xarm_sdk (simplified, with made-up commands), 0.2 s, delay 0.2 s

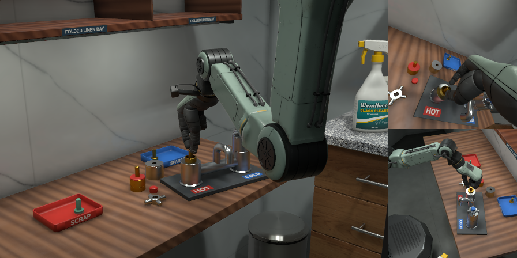R 473 -299 120, 0 0 -100, 76 -65 0, 10, tips 19 35 149, 21 75 150, 8 53 78, -13 50 71. Camera -122 720 517, 48 -83 -29, -87 -49 -1
arm.set_servo_cartesian([473.0, -298.9, 120.3, 179.9, 0.0, 49.7])
arm.set_gripper_position(72)
arm.move_thumb(19.3, 35.4, 148.6)
arm.move_index(20.8, 75.0, 150.4)
arm.move_middle(8.5, 53.4, 78.4)
arm.move_ring(-13.4, 49.9, 70.7)

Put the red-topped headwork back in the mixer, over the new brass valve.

arm.set_servo_cartesian([472.7, -298.8, 136.1, 179.9, 0.0, 48.9])
arm.set_gripper_position(68)
arm.move_thumb(19.3, 36.4, 148.6)
arm.move_index(20.5, 75.8, 150.5)
arm.move_middle(7.5, 52.6, 86.6)
arm.move_ring(-13.3, 48.6, 79.6)
